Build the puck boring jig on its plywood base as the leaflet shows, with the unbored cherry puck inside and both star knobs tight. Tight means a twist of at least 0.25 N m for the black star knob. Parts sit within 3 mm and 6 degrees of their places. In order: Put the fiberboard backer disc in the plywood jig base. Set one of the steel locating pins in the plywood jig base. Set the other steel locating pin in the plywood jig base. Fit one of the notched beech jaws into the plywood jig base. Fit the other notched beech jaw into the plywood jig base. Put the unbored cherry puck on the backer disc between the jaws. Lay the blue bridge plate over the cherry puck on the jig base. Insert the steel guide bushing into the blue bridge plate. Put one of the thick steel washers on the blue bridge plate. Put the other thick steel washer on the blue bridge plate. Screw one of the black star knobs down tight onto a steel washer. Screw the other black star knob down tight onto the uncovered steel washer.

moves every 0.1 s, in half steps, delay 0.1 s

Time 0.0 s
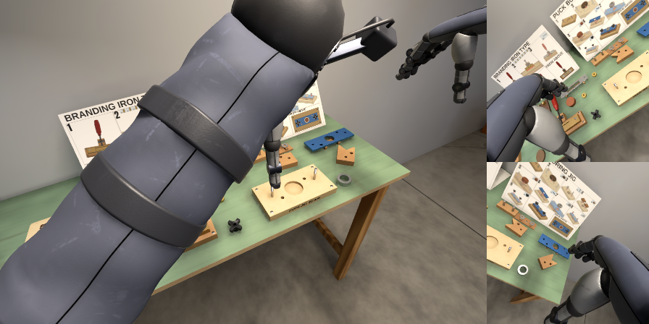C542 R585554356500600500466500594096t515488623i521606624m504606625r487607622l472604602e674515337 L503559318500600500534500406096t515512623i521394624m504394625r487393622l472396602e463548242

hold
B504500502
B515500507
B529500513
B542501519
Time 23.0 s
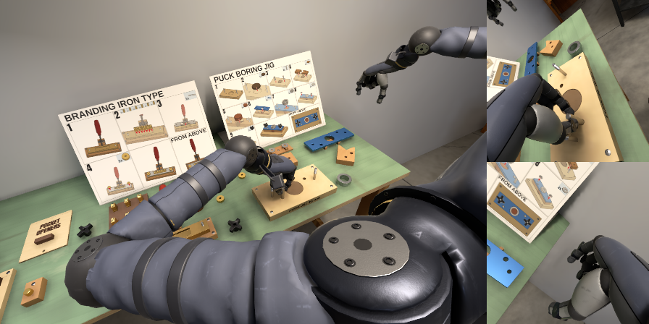C542 R605606446500600500448500585047t515505624i515589626m506544574r490540566l478539560e684554379 L519628360503600503418505444000t515462624i516443625m506455563r490457556l478458551e447579285

L500512500
L500512500
L500512500
L500510500
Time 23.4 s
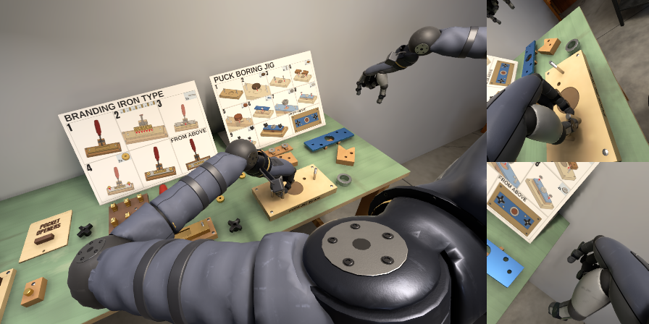C542 R605606446500600500448500585047t515505624i515589626m506544574r490540566l478539560e684554379 L519631360503600503418505444000t515462624i516443625m506455563r490457556l478458551e447580285

hold
hold
hold
L500500500t501491497i501509497
L499498499t500497499i500503499
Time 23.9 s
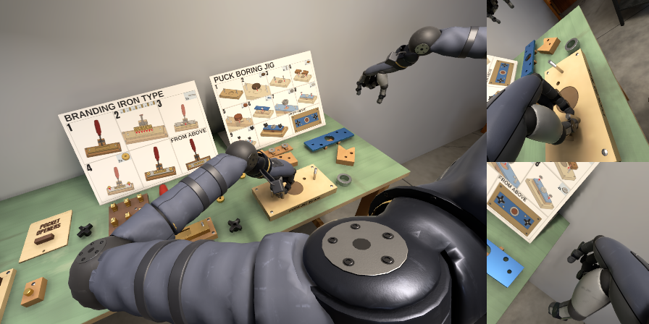C542 R605606446500600500448500585047t515505624i515589626m506544574r490540566l478539560e684554379 L519632360503600503418505444000t515463624i516443625m506455563r490457556l478458551e447581285

Lt500501500i500499500
L500498500t500502500i500498500
Lt500503500i499497500
Lt500505500i499496500m500500501
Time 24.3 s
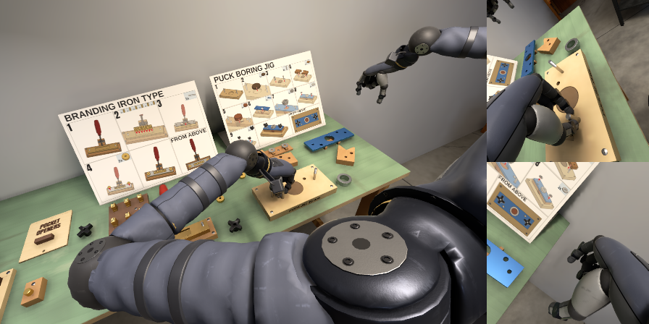C542 R605606446500600500448500585047t515505624i515589626m506544574r490540566l478539560e684554379 L519631360503600503418505444002t515465624i516441625m506455562r490457556l478458551e447581285

Lt500505500i499495500m500500502r500501502l500501501
Lm500501507r500502506l501502505
Lt500503500i500497500m500501505r500502505l500502504
L500486500t500503500i500498500m500501507l501502504
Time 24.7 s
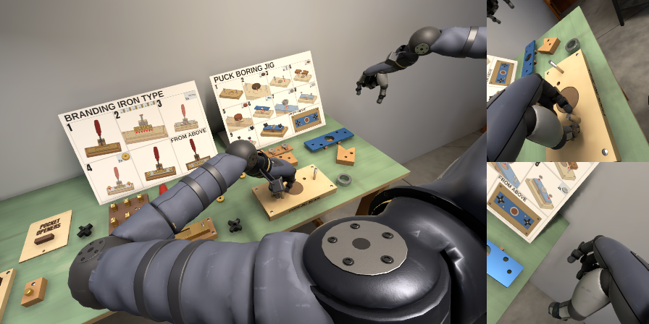C542 R605606446500600500448500585047t515505624i515589626m506544574r490540566l478539560e684554379 L519631360503600503418505444009t515470624i515436625m507456567r490459559l479460554e447581285

L500470500500498500500m500500505r500502503l501502503
L495450509499492501500m500500505r500502503l501501503
L489436520499486501500r500501503e495466514
L478436545499480501500
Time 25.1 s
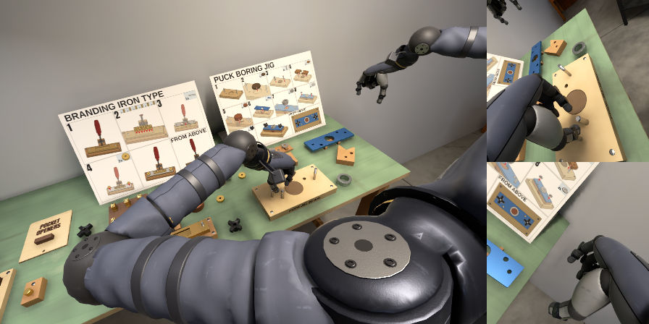C542 R605606446500600500448500585047t515505624i515589626m506544574r490540566l478539560e684554379 L518623362503600503420504440012t515472624i515434625m507457573r490461564l479462558e447578285

L466450569499476501500r500499501l500499501
L458470584497476500500r500499501
L452488590499476501500r500499501
L451502591499476501500l500500501
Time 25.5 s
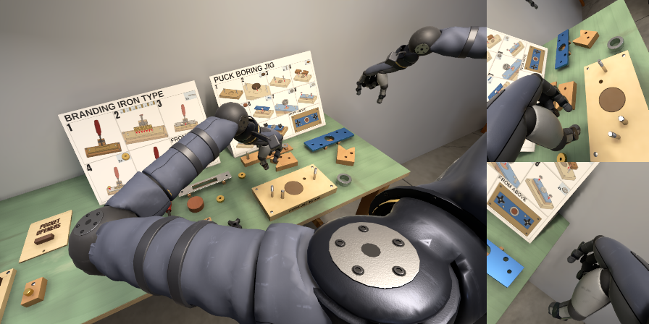C542 R605606446500600500448500585047t515505624i515589626m506544574r490540566l478539560e684554379 L510614377502600502431502427012t515472624i515434625m507456574r490460565l479461559e447573293

L452508590499476501500r500500501e519496550
L452514590499476501500e522498550
L454520588500478503500e526504551
L459528579500478503500e526506546
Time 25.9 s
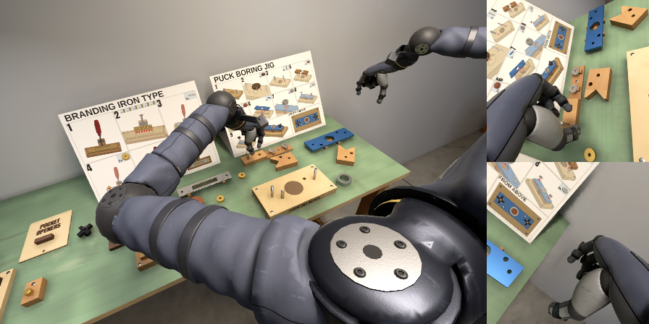C542 R605606446500600500448500585047t515505624i515589626m506544574r490540566l478539560e684554379 L500616396501600500445500416012t515472624i515434625m507456574r490460566l479461560e452573303

L466536566500480503500
L478536542500486503500
L489534517501492501500
L497522503
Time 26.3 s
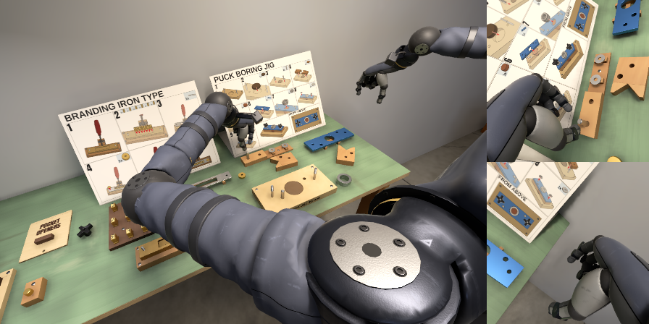C542 R605606446500600500448500585047t515505624i515589626m506544574r490540566l478539560e684554379 L494623408500600499456499410012t515472624i515434625m507456574r490460566l479461560e457575312

hold
L500500500
hold
L500502500
L500510500
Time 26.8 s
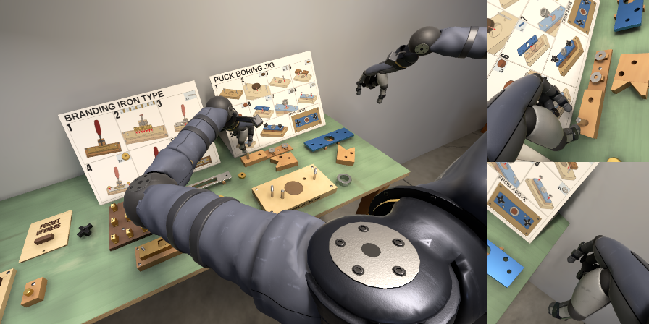C542 R605606446500600500448500585047t515505624i515589626m506544574r490540566l478539560e684554379 L494625408500600500457500410012t515472624i515434625m507456574r490460566l479461560e457576312

L500520500
L500526500
L500526500t500498500i500503500
L500522500t500496500i500505500
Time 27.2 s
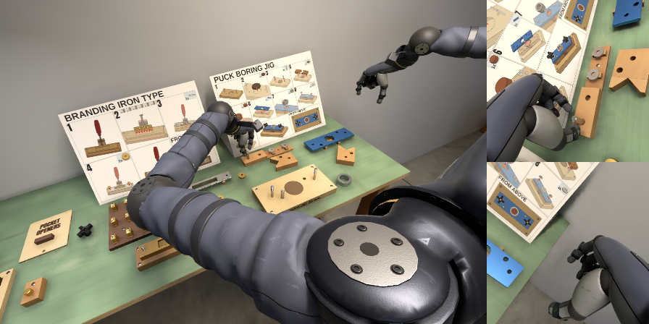C542 R605606446500600500448500585047t515505624i515589626m506544574r490540566l478539560e684554379 L494629409500600500457500410012t515472624i515434625m507456574r490460566l479461560e458578312

L500518500
L501512499t500497500i500505500
Lt500497500i500505500
L499500499i500505500
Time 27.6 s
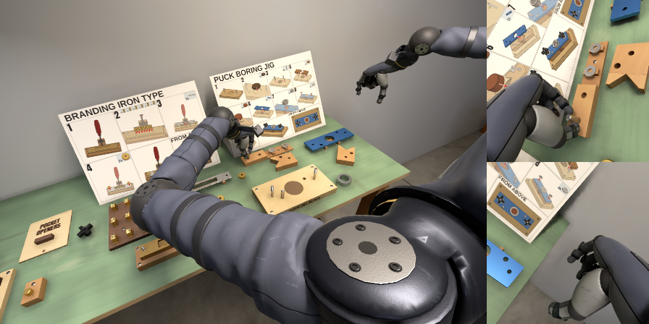C542 R605606446500600500448500585047t515505624i515589626m506544574r490540566l478539560e684554379 L494633409500600500457500410005t515468624i515440626m507456574r490460566l479461560e458580312

Lt500497500i500505500
Lt500497500i501505500
L500500500t500496501i500501500
Lt501497499i501506498
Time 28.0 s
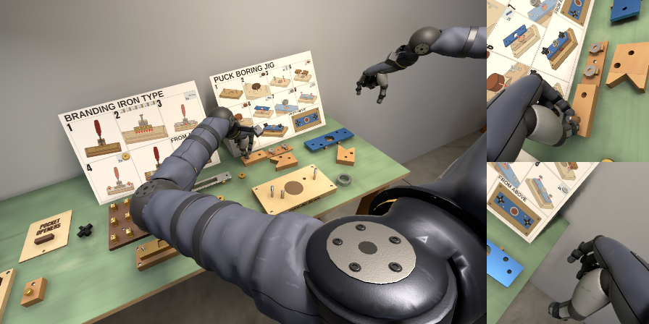C542 R605606446500600500448500585047t515505624i515589626m506544574r490540566l478539560e684554379 L494633408500600500457500410001t515466624i516444626m507456574r490460566l479461560e458580312

Lt501492497i502511496m500500498r500500497l500500498
L500498500t502487495i503516494m500500497l501500497
L500486500i502514494m500500497
L500468500t501486495i502514494m500500497r500500497l501499497
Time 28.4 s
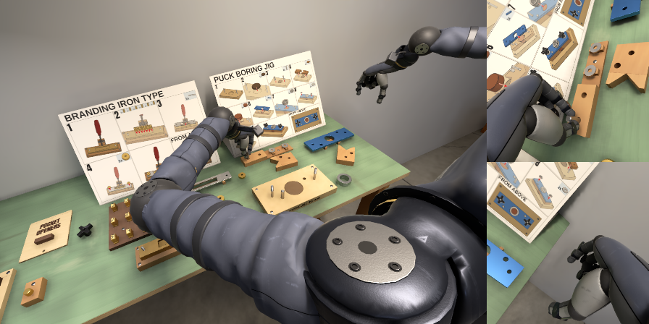C542 R605606446500600500448500585047t515505624i515589626m506544574r490540566l478539560e684554379 L494633409500600500457500410000t515465624i517446626m507456571r491460563l479461558e458580312

L503446497500496500500m500500497
L508430494500492500500m500500497r500500497l500500498e489462498
L535438477500482500500m500500497r500500497l500500498e486462492
L565458457499472499500
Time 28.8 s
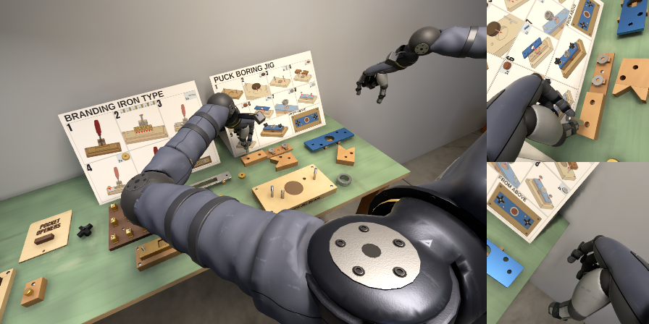C542 R605606446500600500448500585047t515505624i515589626m506544574r490540566l478539560e684554379 L495620408500600500461500408000t514465624i516446625m507456568r491460561l479461555e457575312

L581478445499466499500t503486496m500500497r499499497l500499498
L586490443500464500500
L586500443499464501500
L587504444499464499500m500499498r500499499l500499498
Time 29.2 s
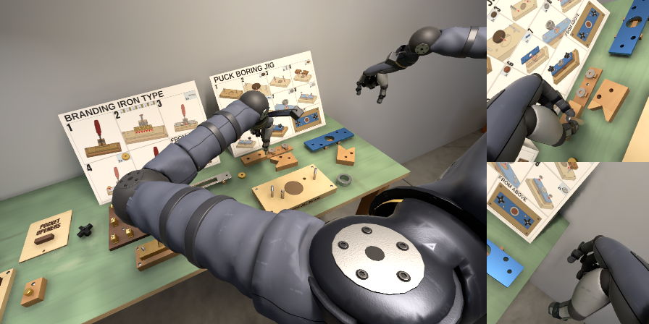C542 R605606446500600500448500585047t515505624i515589626m506544574r490540566l478539560e684554379 L512616396500600500485500401000t514465624i516446625m507456565r490459558l479460553e455572310

L587510444499464499500
L586514443500464500500e540516548
L577522449499468501500i502513495m500500499r500499499
L565528457497472500500
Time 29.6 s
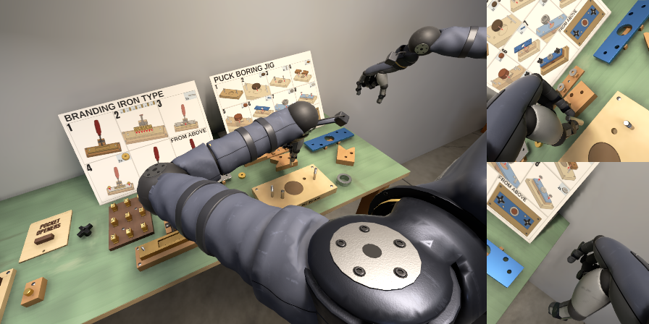C542 R605606446500600500448500585047t515505624i515589626m506544574r490540566l478539560e684554379 L531619384500600500511500401000t514465624i516446625m507455563r490459557l478459551e461575318

L541532473499478499500
L519530488500486500500
L507520495t503489496i502512496r500499499l500499500
Lt503493498i501508498
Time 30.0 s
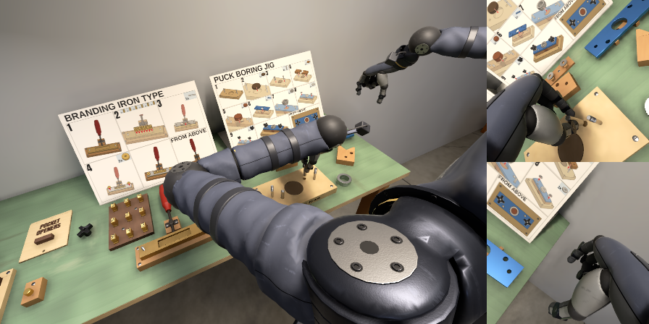C542 R605606446500600500448500585047t515505624i515589626m506544574r490540566l478539560e684554379 L538625379500600500525500403000t514465624i516445625m507455563r490458556l478459551e469581324

Lt503494498i501506498r500499500l500500501
Lm500500501r500500501
L500500500t501494499m500500502r500500502
L500504500503500500500i501507498
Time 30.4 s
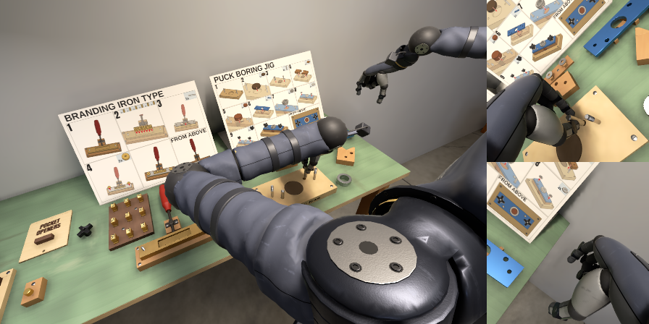C542 R605606446500600500448500585047t515505624i515589626m506544574r490540566l478539560e684554379 L539625379500600499525499403000t516465624i516445626m507455563r490457556l478458552e469582324

L499510499507500501500
L499510499507500501500t500493498i501508498
L500506500i501508497
L500506500t500492497i501509497m500500499r499500499
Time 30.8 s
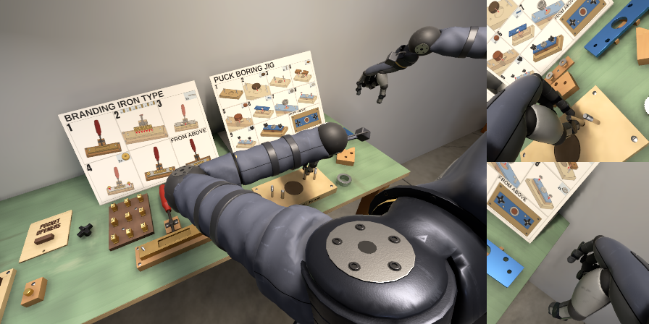C542 R605606446500600500448500585047t515505624i515589626m506544574r490540566l478539560e684554379 L538627379499600503525503403000t516465624i516445626m507455565r490457558l478459552e469583323

L500510500
L499512499
L499514499t501491497i502510496m500500499
L499514499t501490497i502510496r500500499l501500499
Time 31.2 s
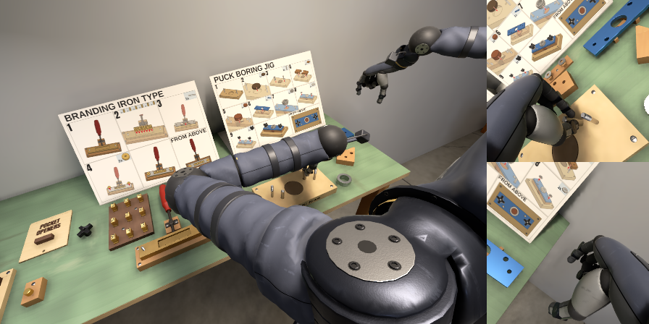C542 R605606446500600500448500585047t515505624i515589626m506544574r490540566l478539560e684554379 L538629379499600503525503403000t516462623i517449625m507455564r489457557l478459552e469584323

L500512500t501492498i502508497
L500510500t499502502i499499502m499501511r501502509l501502508
L500506500t499500502
Lt499498501i499500501
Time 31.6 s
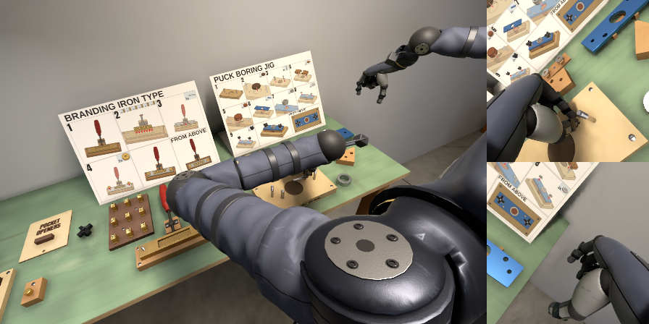C542 R605606446500600500448500585047t515505624i515589626m506544574r490540566l478539560e684554379 L538632379499600503525503403000t515462624i517449625m506457569r490459561l479460555e469586322

Lt500495500m500500503
L500496500i500501500
L500482500t500501500i499497500
L500466500t500508500i499490501
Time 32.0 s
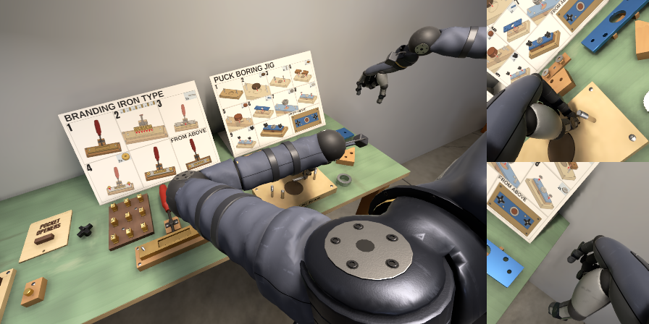C542 R605606446500600500448500585047t515505624i515589626m506544574r490540566l478539560e684554379 L538631379499600503525503403000t515460625i516448626m506457575r490459566l479461559e469586322

L500450500t500512499i498486500
L501444499i498484500
L501454499i499490499
L500470500i500497499
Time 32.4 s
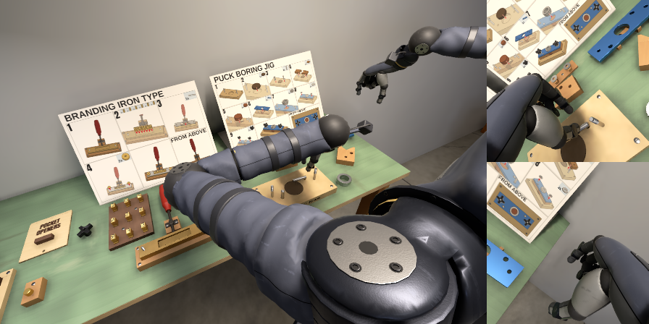C542 R605606446500600500448500585047t515505624i515589626m506544574r490540566l478539560e684554379 L538621379499600504525504403010t515471624i515435626m506457575r490459566l479461560e469582324

L500486500
hold
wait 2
L500494500500504500500
L500490500499510501500e493484499
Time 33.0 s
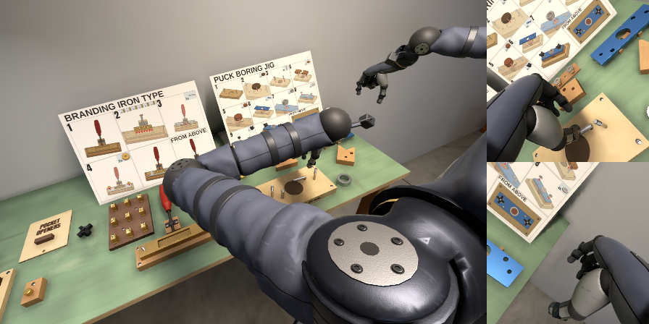C542 R605606446500600500448500585047t515505624i515589626m506544574r490540566l478539560e684554379 L538618379499600503525503403012t515472624i515435626m506457575r490459566l479461560e469580325

L499492499499520504500e488480495
L497498497500528506500
L496500499500532506500
L496500499499534507500
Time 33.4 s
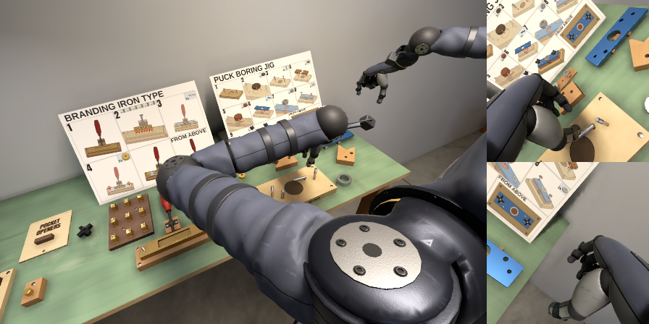C542 R605606446500600500448500585047t515505624i515589626m506544574r490540566l478539560e684554379 L538617379497600503511503401012t515472624i515435626m506457575r490459566l479461560e466577323

L497502497499536507500
L497502497499538507500
L497502497502538507500
L496504499502536507500
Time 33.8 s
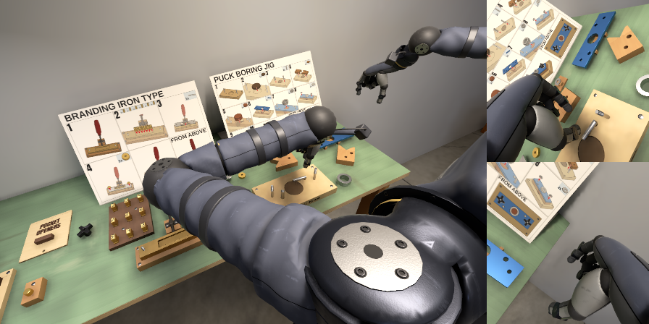C542 R605606446500600500448500585047t515505624i515589626m506544574r490540566l478539560e684554379 L537617378492600504484503401012t515472624i515435626m506457575r490459566l479461560e462574320

L497504497502536507500e479484481
L496502496503536506500
L497502497503538506500
L497504497503538506500
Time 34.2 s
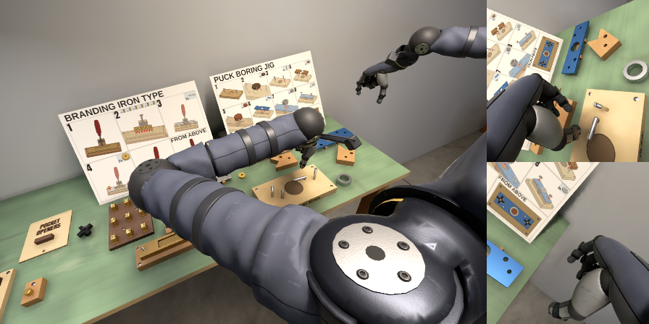C542 R605606446500600500448500585047t515505624i515589626m506544574r490540566l478539560e684554379 L537618378489599508458503409012t515472624i515435626m506457575r490459566l479461560e459572316

L497504497503536506500
L494504497505536507500
L496504496506536505500
L497504497504536504500
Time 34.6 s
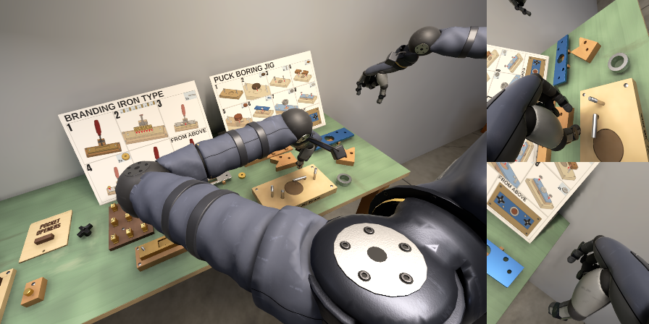C542 R605606446500600500448500585047t515505624i515589626m506544574r490540566l478539560e684554379 L536618378487598514434502425012t515472624i515435626m506457575r490459566l479461560e456569312

L496502499504538504500
L496502499506538505500
L496504496507536504500
L496504496507536504500
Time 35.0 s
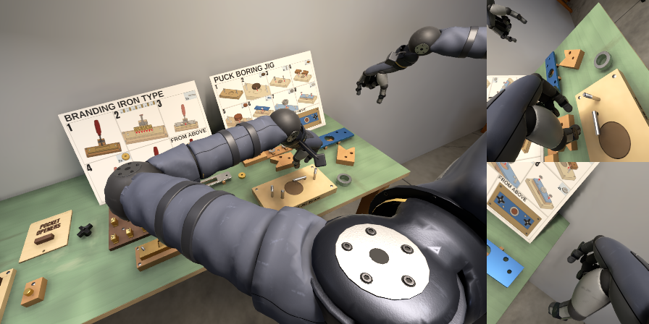C542 R605606446500600500448500585047t515505624i515589626m506544574r490540566l478539560e684554379 L535619378488597522416502446012t515472624i515435626m506457575r490459566l479461560e454567310

L496504496506538503500e494490492
L494504497506538503500
L494504497507536501500
L494506497509536503500
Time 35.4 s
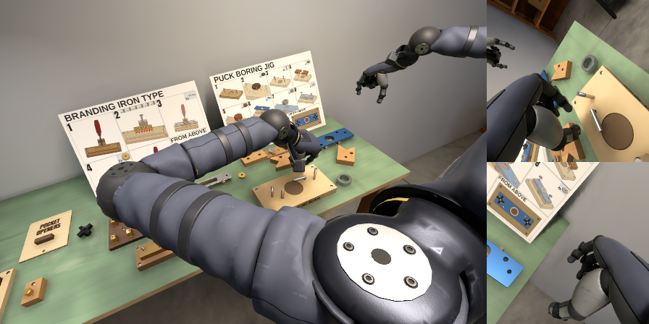C542 R605606446500600500448500585047t515505624i515589626m506544574r490540566l478539560e684553379 L534620377493595529404502471012t515472624i515435626m506457575r490459566l479461560e453566308

L494504497509538503500
L494504497507538501500
L496504499507538501500
L496504499507538501500
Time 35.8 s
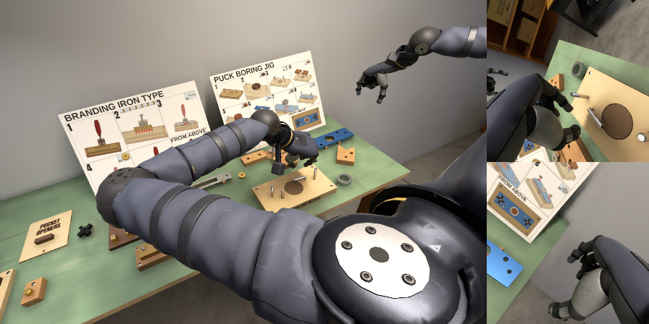C542 R605606446500600500448500585047t515505624i515589626m506544574r490540566l478539560e684553379 L533621377501593536400502498012t515472624i515435626m506457575r490459566l479461560e453568307

L494504497507538498500
L494504497507536498500
L493504499507536498500
L494506500507538498500e509510514
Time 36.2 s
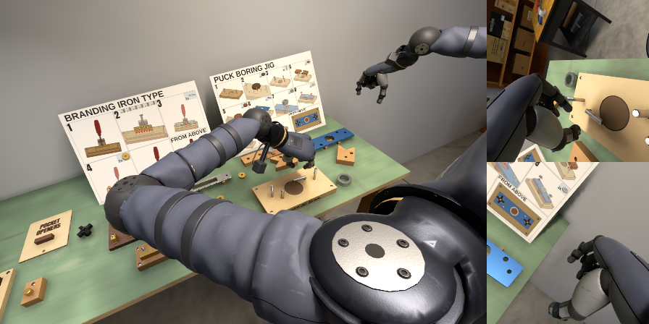C542 R605606446500600500448500585047t515505624i515589626m506544574r490540566l478539560e684553379 L533621377512591539403502526012t515472624i515435626m506457575r490459566l479461560e454572307

L494506500507538498500
L496504499507536498500
L494504500507536495500
L494506500507536495500
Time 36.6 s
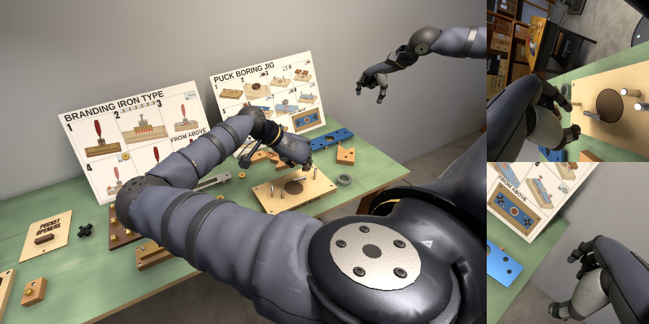C542 R605606446500600500448500585047t515505624i515589626m506544574r490540566l478539560e684554379 L532622376525589539414501552012t515472624i515435626m506457575r490459566l479461560e455575310

L494506500506538497500
L494504500506538497500
L496504502505536494500e518502525
L496506502505536494500
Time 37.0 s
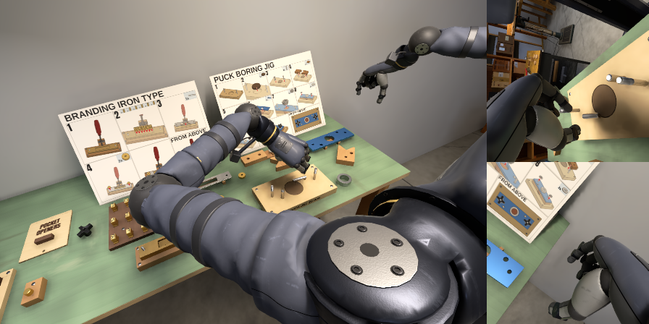C542 R605606446500600500448500585047t515505624i515589626m506544574r490540566l478539560e684554379 L531623376538586534432501574012t515472624i515435626m506457575r490459566l479461560e459578314

L494506500504536496500
L494506500503536494500
L496504502503534494500
L499506501504530496500
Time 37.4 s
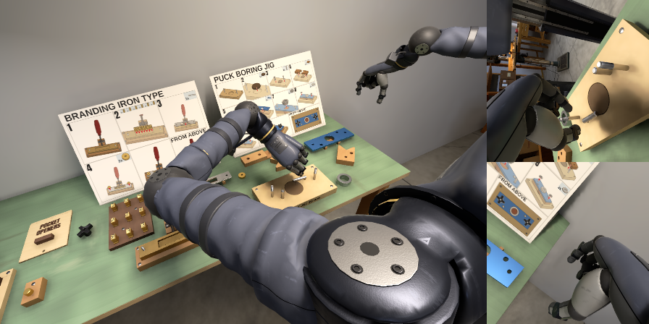C542 R605606446500600500448500585047t515505624i515589626m506544574r490540566l478539560e684554379 L531624376550583525455501589012t515472624i515435626m506457575r490459566l479461560e463579319

L500508503503522497500
L499508501501512499500
L500506500500506500500
hold
